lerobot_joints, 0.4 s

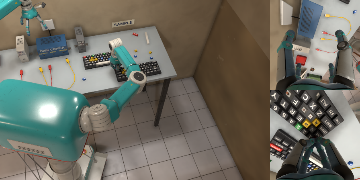R joints 67 38 -58 70 -107 90 104, 564 -226 859, 2 0 -100, -45 89 -1, 0, tips 0 -6 124, 8 0 124, 0 7 124, -7 0 124. L joints 98 51 -68 66 -80 106 -52, 553 259 1122, 1 -1 -100, 0 -100 1, 126, tips 0 72 123, 73 0 123, 0 -73 123, -73 0 123. Torso joints 427. Base. Camera -463 -494 2194, 55 7 -83, 20 -98 5
{"right_j1.pos": 67.4, "right_j2.pos": 38.2, "right_j3.pos": -57.8, "right_j4.pos": 69.7, "right_j5.pos": -107.3, "right_j6.pos": 90.2, "right_j7.pos": 104.2, "right_grip.pos": 0, "right_thumb_x.pos": 0.0, "right_thumb_y.pos": -6.4, "right_thumb_z.pos": 123.6, "right_index_x.pos": 7.8, "right_index_y.pos": 0.0, "right_index_z.pos": 124.1, "right_middle_x.pos": 0.0, "right_middle_y.pos": 6.8, "right_middle_z.pos": 124.0, "right_ring_x.pos": -7.5, "right_ring_y.pos": 0.0, "right_ring_z.pos": 124.4, "left_j1.pos": 98.4, "left_j2.pos": 51.3, "left_j3.pos": -67.8, "left_j4.pos": 66.4, "left_j5.pos": -80.4, "left_j6.pos": 105.7, "left_j7.pos": -51.9, "left_grip.pos": 100, "left_thumb_x.pos": 0.0, "left_thumb_y.pos": 72.5, "left_thumb_z.pos": 123.2, "left_index_x.pos": 72.5, "left_index_y.pos": 0.0, "left_index_z.pos": 123.1, "left_middle_x.pos": 0.0, "left_middle_y.pos": -72.5, "left_middle_z.pos": 123.1, "left_ring_x.pos": -72.5, "left_ring_y.pos": 0.0, "left_ring_z.pos": 123.1, "t1.pos": 426.6, "forward.pos": 0.0, "left.pos": 0.0, "turn_left.pos": 0.0}

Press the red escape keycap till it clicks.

{"right_j1.pos": 72.0, "right_j2.pos": 39.6, "right_j3.pos": -56.1, "right_j4.pos": 71.7, "right_j5.pos": -103.9, "right_j6.pos": 95.7, "right_j7.pos": 106.0, "right_grip.pos": 33, "right_thumb_x.pos": 0.0, "right_thumb_y.pos": -28.3, "right_thumb_z.pos": 123.2, "right_index_x.pos": 28.9, "right_index_y.pos": 0.0, "right_index_z.pos": 123.6, "right_middle_x.pos": 0.0, "right_middle_y.pos": 28.2, "right_middle_z.pos": 123.3, "right_ring_x.pos": -28.8, "right_ring_y.pos": 0.0, "right_ring_z.pos": 122.9, "left_j1.pos": 96.8, "left_j2.pos": 50.2, "left_j3.pos": -67.6, "left_j4.pos": 70.9, "left_j5.pos": -80.3, "left_j6.pos": 103.7, "left_j7.pos": -49.7, "left_grip.pos": 78, "left_thumb_x.pos": 0.0, "left_thumb_y.pos": 56.3, "left_thumb_z.pos": 123.0, "left_index_x.pos": 52.9, "left_index_y.pos": 0.0, "left_index_z.pos": 123.1, "left_middle_x.pos": 0.0, "left_middle_y.pos": -52.9, "left_middle_z.pos": 123.1, "left_ring_x.pos": -52.9, "left_ring_y.pos": 0.0, "left_ring_z.pos": 123.1, "t1.pos": 426.4, "forward.pos": 0.0, "left.pos": 0.0, "turn_left.pos": 0.0}
